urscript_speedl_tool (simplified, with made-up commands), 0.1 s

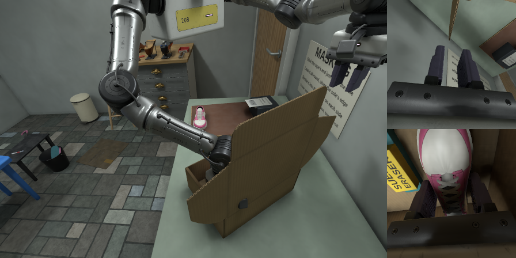R 44 520 357, -4 100 6, -87 0 -50, 53. L 329 199 399, 0 100 0, -50 0 87, 24. Base. Camera 564, -6 60 80, 100 9 0

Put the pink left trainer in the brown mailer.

right: speedl(in_tool([0.000, 0.003, 0.009, 0.00, 0.00, 0.00]), a=5)
right: rq_move(71)
left: speedl(in_tool([0.000, 0.000, 0.000, 0.00, 0.00, 0.00]), a=5)
left: rq_move(191)
set_base([0.000, 0.000, 0.00])
